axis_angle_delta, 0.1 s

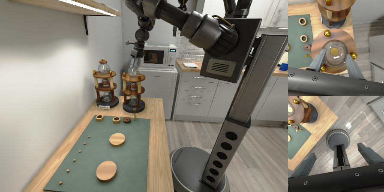R 385 -38 1327, 0 0 -100, 0 -100 0, 110. L 581 209 1118, 29 8 -96, 25 -97 0, 52. Base. Camera -37 895 1361, 53 -71 -47, -79 -61 3

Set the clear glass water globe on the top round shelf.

right position: 0.0 0.0 0.0
left position: 0.0 0.0 0.0; rotation: -0.01 0.01 -1.00 0.5; gripper: 6.7
base: 0.0 0.0 0.0
